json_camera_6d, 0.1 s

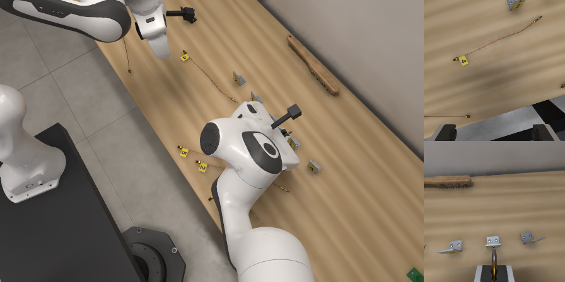R 192 -17 886, 71 -4 71, 45 80 -40, 5. L -140 -288 951, 17 40 90, 25 87 -43, 80. Camera 954, -8 -40 -91
{"right": {"position": [0.192, -0.017, 0.886], "rotation": [0.549, -0.598, -0.584, 0.448, 0.800, -0.399], "gripper": 0.005}, "left": {"position": [-0.140, -0.288, 0.951], "rotation": [0.955, -0.293, -0.045, 0.246, 0.866, -0.435], "gripper": 0.080}}

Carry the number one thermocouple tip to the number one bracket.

{"right": {"position": [0.194, 0.002, 0.926], "rotation": [0.494, -0.610, -0.619, 0.478, 0.785, -0.393], "gripper": 0.000}, "left": {"position": [-0.140, -0.288, 0.951], "rotation": [0.955, -0.293, -0.045, 0.245, 0.867, -0.434], "gripper": 0.080}}
